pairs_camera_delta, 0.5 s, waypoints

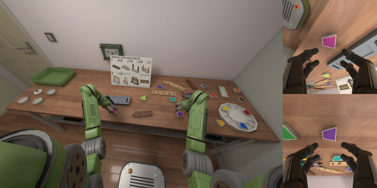R 322 115 744, 3 35 94, -100 -5 5, 59, tips 18 -38 146, 18 37 147, -18 37 147, -18 -37 147. L -230 105 755, 30 47 83, -56 -62 55, 60, tips 18 38 147, 18 -38 147, -18 -38 147, -18 38 147. Base. Camera 711, 0 -66 -75

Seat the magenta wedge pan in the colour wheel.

R: position x=+1 y=+36 z=+35 rotation rx=+0.1 ry=+0.0 rz=+0.0 grip=+1 thumb thumb_x=+0 thumb_y=+0 thumb_z=+0 index index_x=+0 index_y=+0 index_z=+0 middle middle_x=+0 middle_y=+0 middle_z=+0 ring ring_x=+0 ring_y=+0 ring_z=+0 | L: position x=+4 y=+35 z=+36 rotation rx=+0.5 ry=+0.0 rz=+0.0 grip=+1 thumb thumb_x=+0 thumb_y=+1 thumb_z=+0 index index_x=+0 index_y=+0 index_z=+0 middle middle_x=+0 middle_y=+0 middle_z=+0 ring ring_x=+0 ring_y=+0 ring_z=+0 | base forward=+0 left=+0 turn_left=+0.0
